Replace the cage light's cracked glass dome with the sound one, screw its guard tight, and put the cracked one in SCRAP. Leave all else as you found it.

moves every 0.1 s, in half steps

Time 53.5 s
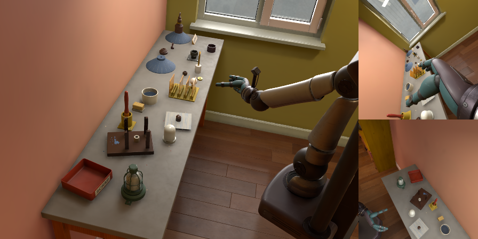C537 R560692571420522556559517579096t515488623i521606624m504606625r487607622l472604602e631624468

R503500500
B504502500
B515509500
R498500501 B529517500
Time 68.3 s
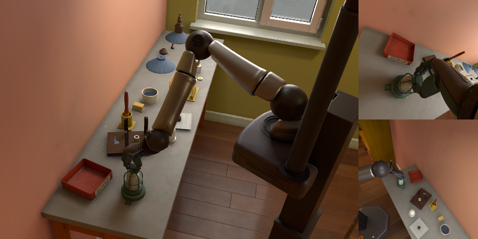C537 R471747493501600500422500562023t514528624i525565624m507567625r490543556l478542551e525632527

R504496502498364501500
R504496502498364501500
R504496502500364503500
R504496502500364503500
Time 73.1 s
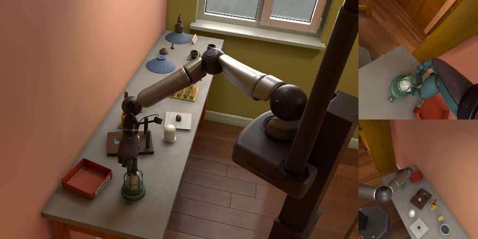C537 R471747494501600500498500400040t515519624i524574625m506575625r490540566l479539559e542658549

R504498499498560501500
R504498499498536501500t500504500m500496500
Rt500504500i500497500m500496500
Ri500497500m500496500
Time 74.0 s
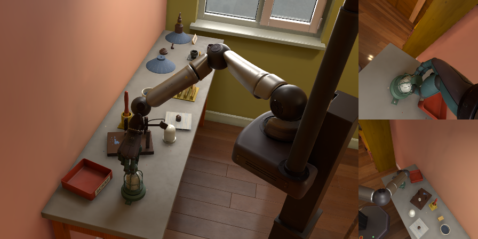C537 R471747494500600499472500404027t516526624i523568625m506569625r490540565l479539559e547654553

R502498499501450502500t504540483i498481494m499479492l501500497
R502498499501416502500i498480493r500500497
R502498499500390500500i498480493r500500497l501501497
R502498499502374499500t503538483m499481492
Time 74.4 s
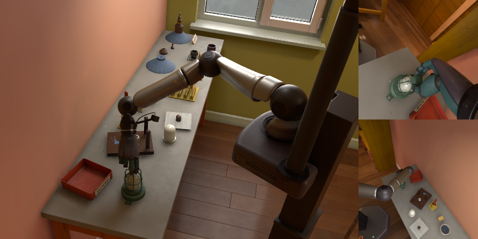C537 R471747494500600500523500403025t516527624i523567625m506567625r490540561l479540555e540660547

R502498499502368499500r500500497l500500498
R502498499500368500500r500501497l500500498
R502498499500368500500
R502498499502368499500r500501498l500501498
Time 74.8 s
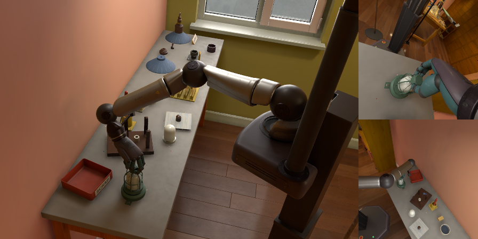C537 R471747494499600499586500449024t517527624i523567625m505567625r490541558l479540553e525662531

R503498498502366499500
R503498498502366499500t501538483r500501498l500501498
R503498498502366499500
R503498498502366499500
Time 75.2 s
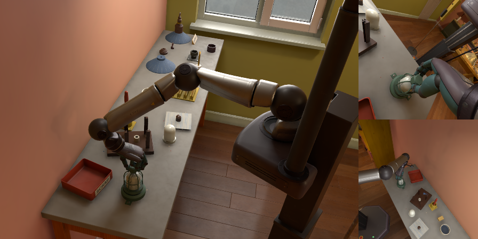C537 R471747494500600500596500528024t517527624i523567625m505566625r490542556l478541551e517658518

R503498498500366500500r499501499l500501500
R503498498500366500500
R504498499501366502500
R504498499501366502500
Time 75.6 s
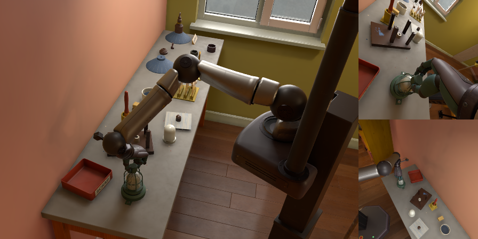C537 R471747494500600500546500589024t517527624i523567625m505566625r490543556l478542551e516649516

R504498499500368500500
R504498499500368500500t500538483
R504498499500366500500
R504498499500366500500e539444548
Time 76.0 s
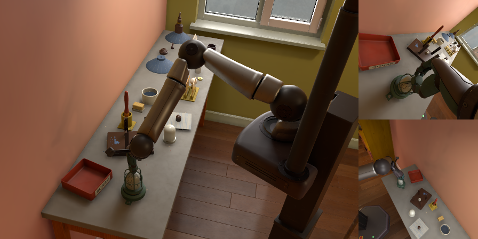C537 R470747494500600500467500595024t516527624i523567625m505567625r490543556l478542551e520637521

R506498498500366500500
R506498501500368500500
R506498501498368501500
R506498501498366501500e562462559
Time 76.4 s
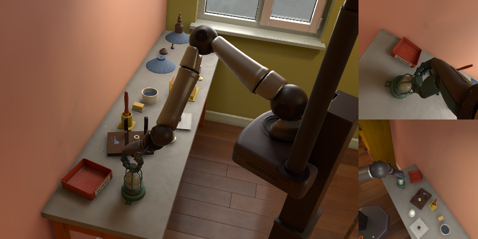C537 R471747493500600500409500542024t515527624i523567625m505566625r490543556l478542551e528628530

R506498501498366501500
R506498501498366501500
R504498502498366501500
R504498502498366501500
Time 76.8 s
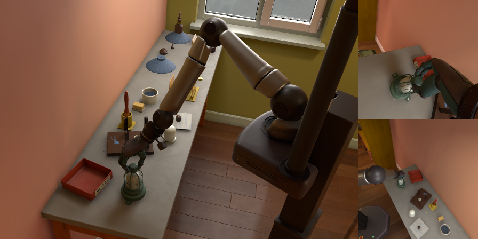C537 R471746493500600500407500463024t515527624i523566625m505566625r490543556l478542551e537624537

R504498502500368500500
R504498502500368500500e489534505
R504498502500372500500t501539482
R502498503498388501500
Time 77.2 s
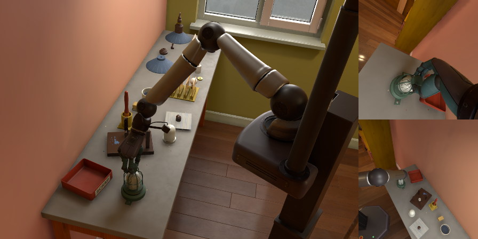C537 R471746493500600501461500408024t515527624i523567625m505566625r490543556l478542551e536629539

R501498502497410500500t499527490i499487496m501488495
R501498502499440498500t500506498i500497499m500497499
R503498500499464498500t500498500i500501500m500501500
R503498500500482500500t500497500i499504500m499503500
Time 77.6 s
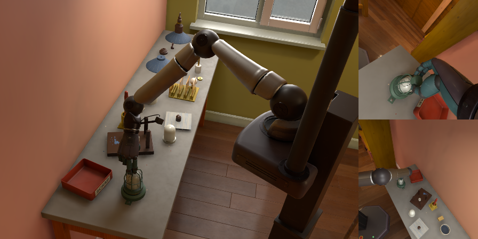C537 R471746493500600500495500400027t516525624i524568625m505567625r490543556l478542551e532635537

R503498500500498500500t499493500i499507500m499506500r500500501l500500501
R503498500500522500500t499492500i500508500m500508500r500500503l501498503
R504498499500550500500t499495500i500505500m501505500r500499503l501497504
R504498499500582500500t500499500i501500500m501502500r500498507l500499504
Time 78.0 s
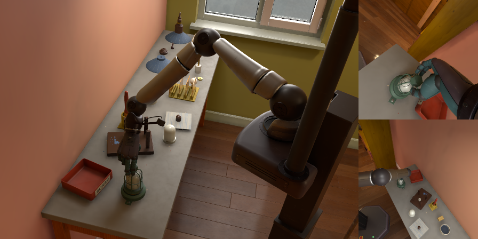C537 R471746493500600500479500402043t515518624i523576625m506575625r490542559l478540554e533633538

R504498499500608500500r500499504l500500502
R504498502500622500500r500500504l500500502
R504498502500628500500r500500502
R504498502500630500500r500500502l500500502
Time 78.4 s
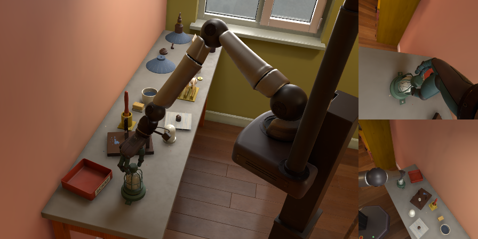C537 R471746493500600500419500442041t515519624i524574625m506575625r490541564l478540557e538626540

R503498500500630500500r500500502l501500502e486488481
R503498500501630502500r500500502
R506500501503628500500
R506500501502628499500r500499501l500500501
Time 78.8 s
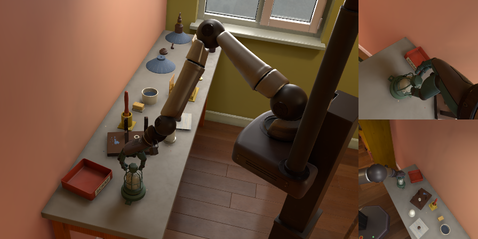C537 R471746494500600499401500517041t515519624i524574625m506575625r490541566l479540559e534625536

R504500499502628499500e442532443
R503500498502630499500
R503500498502630499500
R505498496502630499500e448556444
